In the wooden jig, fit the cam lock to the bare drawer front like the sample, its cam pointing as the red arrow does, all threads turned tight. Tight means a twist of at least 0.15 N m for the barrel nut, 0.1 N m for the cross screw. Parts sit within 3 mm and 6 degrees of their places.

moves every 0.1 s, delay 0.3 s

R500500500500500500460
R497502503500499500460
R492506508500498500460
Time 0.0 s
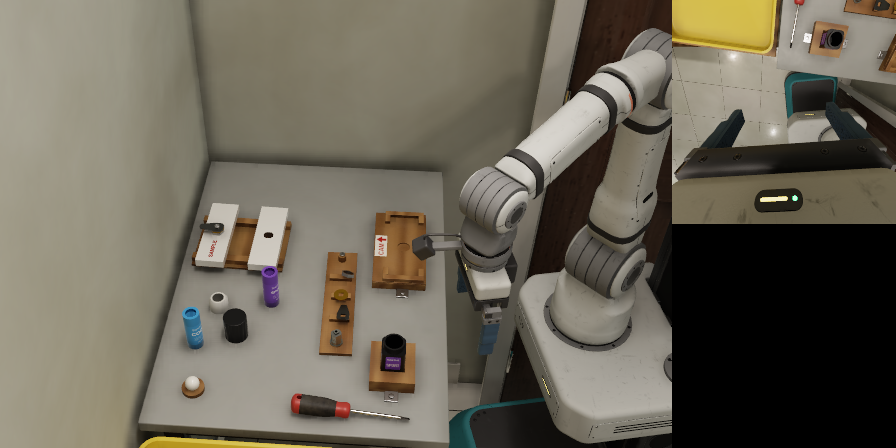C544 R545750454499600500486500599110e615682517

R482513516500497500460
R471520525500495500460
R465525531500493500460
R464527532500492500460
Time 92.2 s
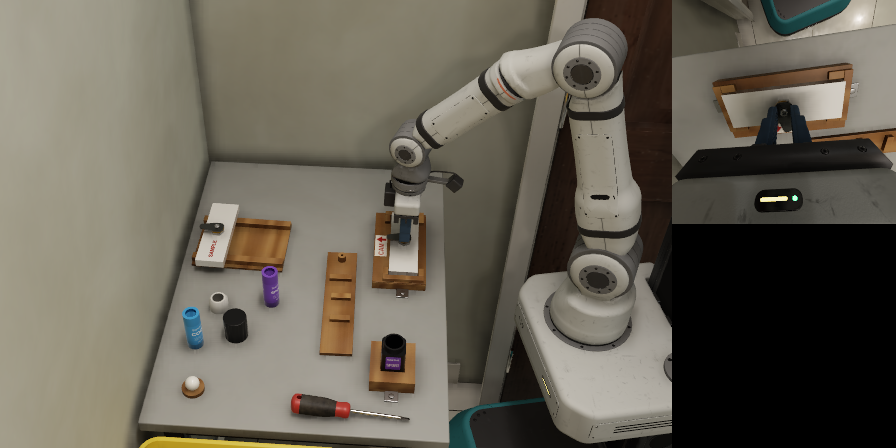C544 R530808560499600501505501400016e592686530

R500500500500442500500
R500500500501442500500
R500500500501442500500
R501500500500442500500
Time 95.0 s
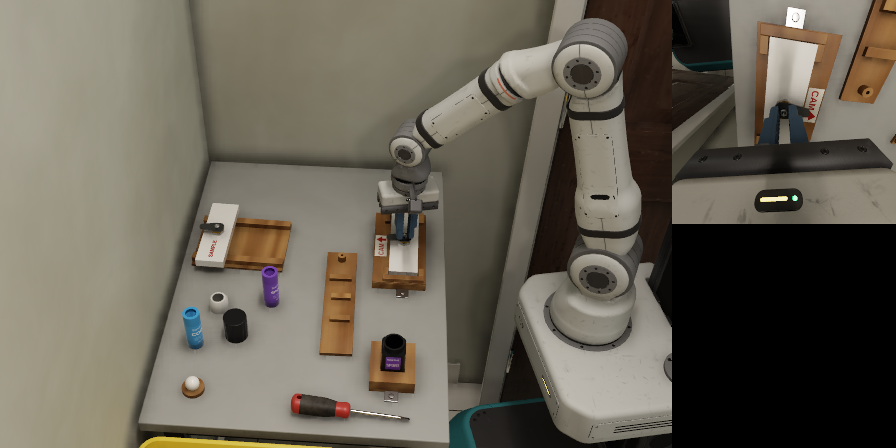C544 R530808560499600501401499485009e593686530

R500500500500545500500
R500500500500555500500
R500500500499557500500
R500500500499558500500
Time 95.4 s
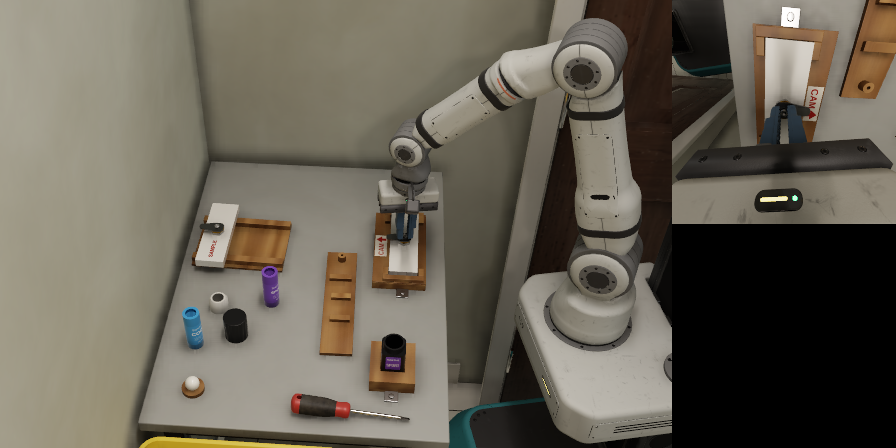C544 R530808560499600501400499508009e592686530

R500500500500558500500
R500500500500558500500
R500500500500558500500
R500500500500558500500
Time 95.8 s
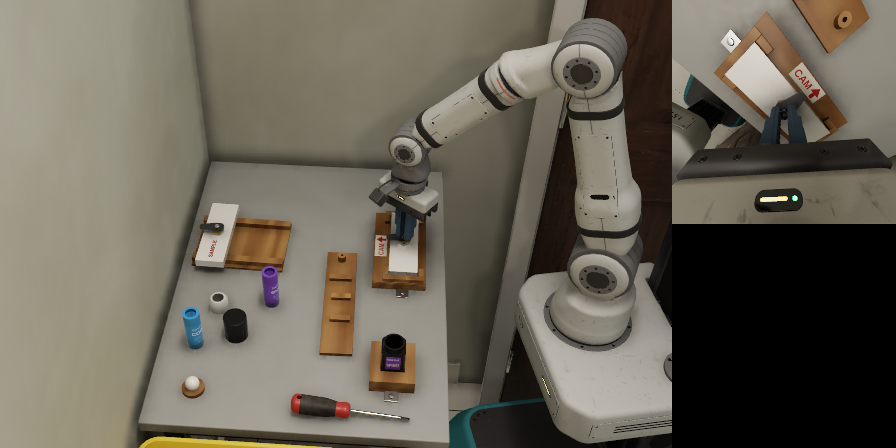C544 R530808560499600501439499579009e592686530

R500500500499557500500
R500500500499557501500
R500500500500558501500
R500500500500558500500
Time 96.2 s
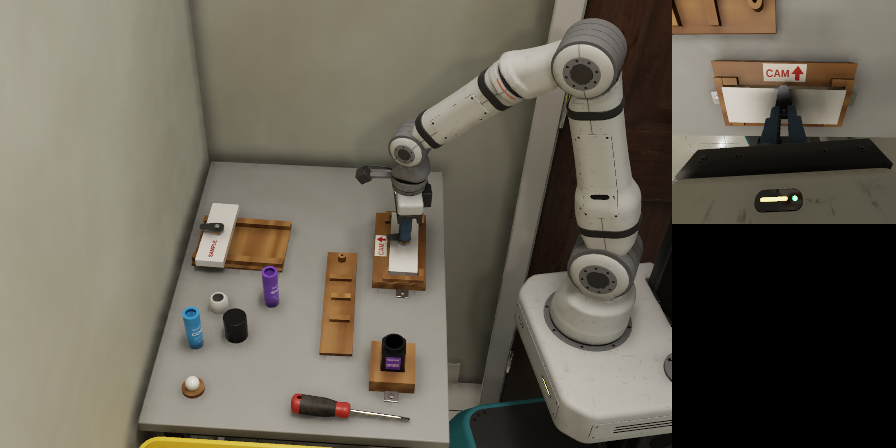C544 R530808560499600501518499598009e592686530

R500500500499558500500
R500500500499558500500
R500500500500558500500
R500500500500558500500
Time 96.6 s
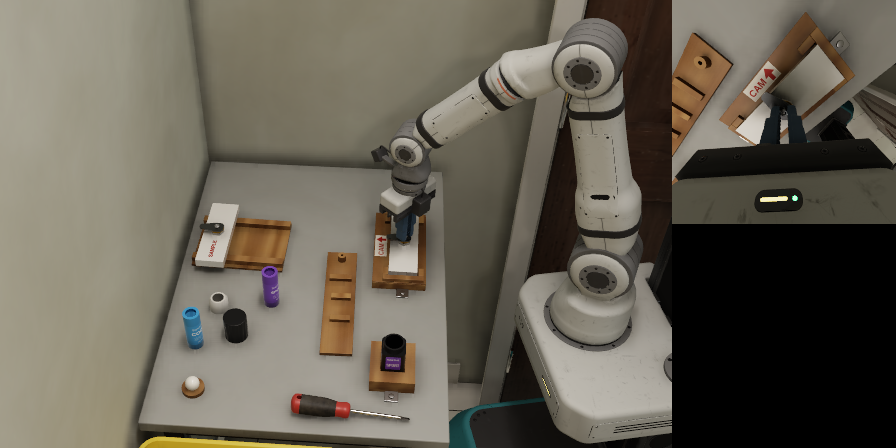C544 R530808560499600501585500553009e592686530

R500500500500558500500
R500500500500558500500
R500500500500557500500
R500500500499557501500
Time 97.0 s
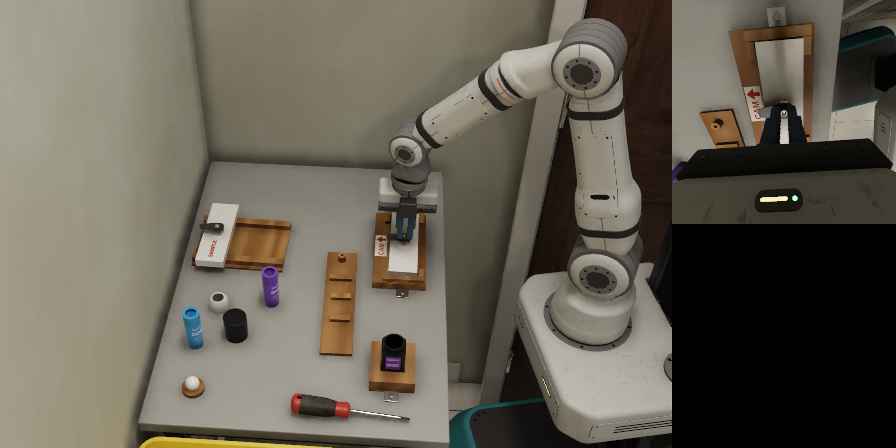C544 R530808560499600501596501472009e592686530

R500500500499558501500
R500500500500558500500
R500500500500554500500
R500500500500535500500
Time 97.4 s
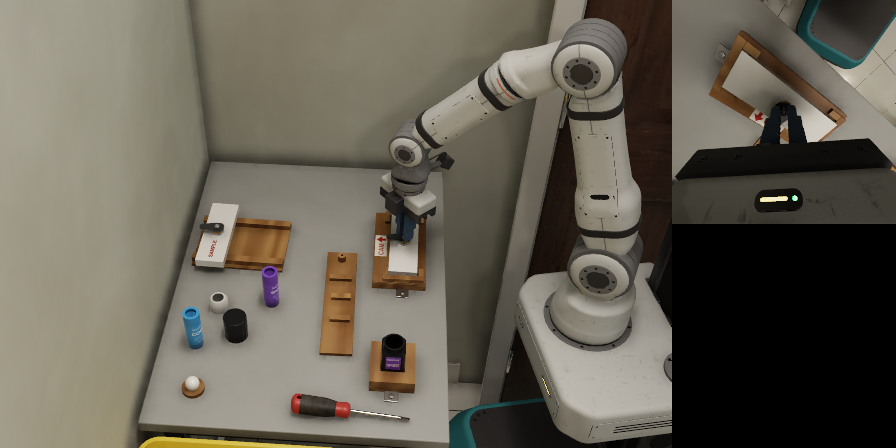C544 R530808560498600501544501410009e593686530

hold
hold
R500500500500500500500
R500500500500500500510
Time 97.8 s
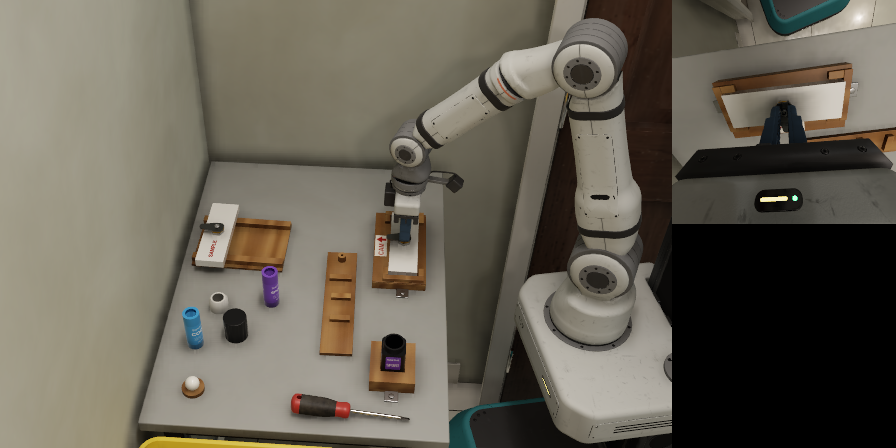C544 R530808560499600501483501401009e593686530

R500500500500500500508
hold
hold
hold
R500499500
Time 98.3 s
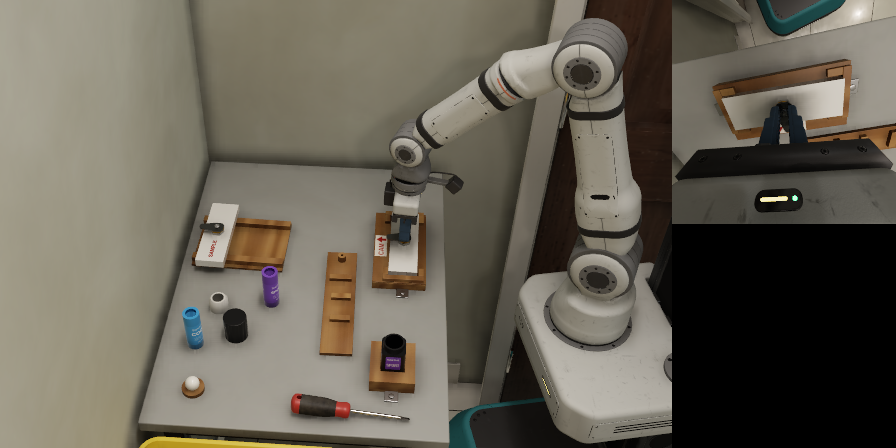C544 R530808560499600501483501402017e592686530

R500499500500496500500
R500499500500477500500
R500499500500456500500
R500499500500445500500
R500500500500442500500
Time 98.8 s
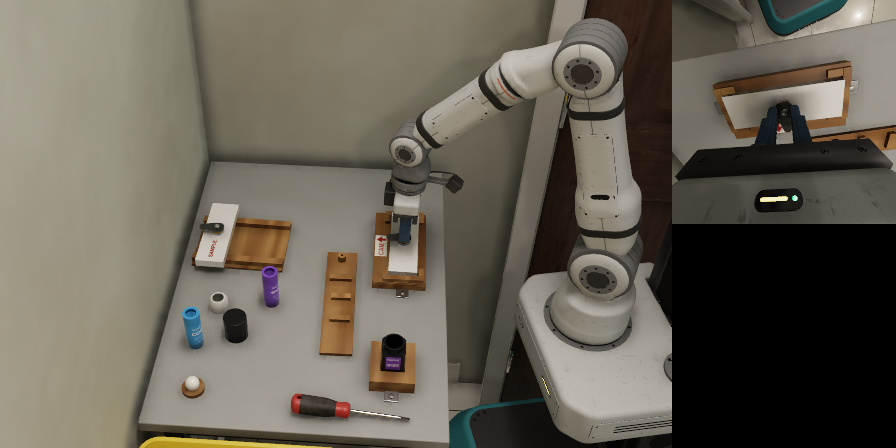C544 R530808560499600501496501400017e593686530

R500500500501442500500
R500500500501442500500
R500500500500442500500
R500500500500442500500
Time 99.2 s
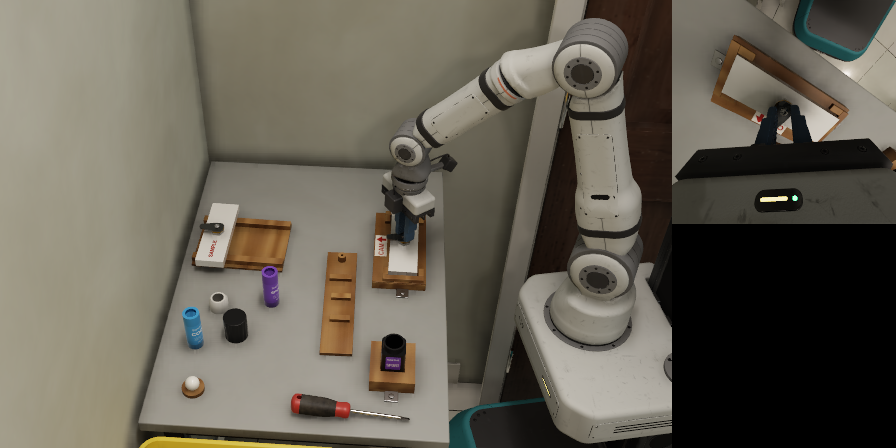C544 R530808560499600501570502429017e593686530

R500500500500442500500
R501499500501442500500
R500500501501443500500
R500500500500443499500
